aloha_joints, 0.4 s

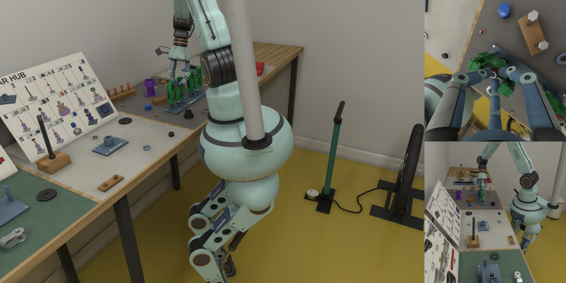R joints 75 25 116 29 56 28, 142 -354 921, 19 29 -94, -53 -77 -35, 15, tips 0 -15 147, 14 8 147, -13 8 147. Torso joints 250. Base. Camera 54 1052 1428, -3 -86 -50, -100 6 -4
[1.310, 0.431, 2.016, 0.508, 0.970, 0.486, 0.10, 0.000, -0.015, 0.147, 0.014, 0.008, 0.147, -0.013, 0.008, 0.147, 0.250, 0.000, 0.000, 0.000]

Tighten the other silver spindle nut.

[1.308, 0.434, 2.021, 0.511, 0.961, 0.482, 0.08, 0.000, -0.015, 0.147, 0.010, 0.005, 0.147, -0.009, 0.005, 0.147, 0.250, 0.000, 0.000, 0.000]
